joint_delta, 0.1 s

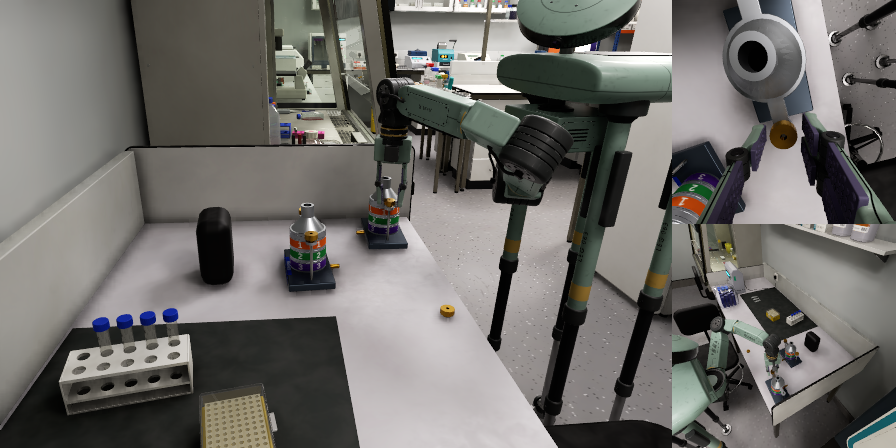R joints -62 113 62 128 55 96 43, 537 -61 937, 0 0 -100, -90 44 0, 36. Torso joints 553. Base. Camera 957 966 1312, -25 -89 -38, -97 26 1

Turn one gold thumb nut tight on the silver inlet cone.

R495509503499496492231500 B500500500
